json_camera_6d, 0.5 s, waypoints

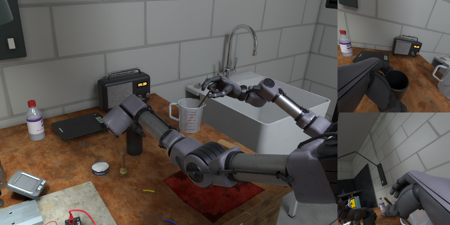R 154 -84 1242, -86 38 -34, -49 -81 32, 25, tips 15 27 125, 22 67 126, 5 66 125, -11 40 66, -27 38 59. L -127 64 1167, 48 43 76, 71 32 -63, 79, tips 15 0 125, 25 -93 126, 5 -93 125, -15 -93 122, -38 -93 108. Base. Camera 659, 3 -90 -43
{"right": {"position": [0.154, -0.084, 1.242], "rotation": [0.156, -0.442, -0.883, -0.485, -0.813, 0.321], "gripper": 0.025, "thumb": [0.015, 0.027, 0.125], "index": [0.022, 0.067, 0.126], "middle": [0.005, 0.066, 0.125], "ring": [-0.011, 0.040, 0.066], "little": [-0.027, 0.038, 0.059]}, "left": {"position": [-0.127, 0.064, 1.167], "rotation": [0.517, -0.842, 0.152, 0.706, 0.319, -0.633], "gripper": 0.079, "thumb": [0.015, 0.000, 0.125], "index": [0.025, -0.093, 0.126], "middle": [0.005, -0.093, 0.125], "ring": [-0.015, -0.093, 0.122], "little": [-0.038, -0.093, 0.108]}, "base": [0.000, 0.000, 0.000]}

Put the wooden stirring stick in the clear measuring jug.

{"right": {"position": [0.203, -0.122, 1.253], "rotation": [0.149, -0.448, -0.881, -0.491, -0.807, 0.327], "gripper": 0.052, "thumb": [0.015, 0.013, 0.125], "index": [0.024, 0.081, 0.126], "middle": [0.005, 0.081, 0.125], "ring": [-0.012, 0.041, 0.066], "little": [-0.027, 0.038, 0.059]}, "left": {"position": [-0.155, 0.030, 1.120], "rotation": [0.517, -0.842, 0.152, 0.706, 0.319, -0.633], "gripper": 0.096, "thumb": [0.015, 0.013, 0.124], "index": [0.026, -0.106, 0.125], "middle": [0.005, -0.106, 0.125], "ring": [-0.016, -0.106, 0.122], "little": [-0.039, -0.103, 0.103]}, "base": [0.000, 0.000, 0.000]}
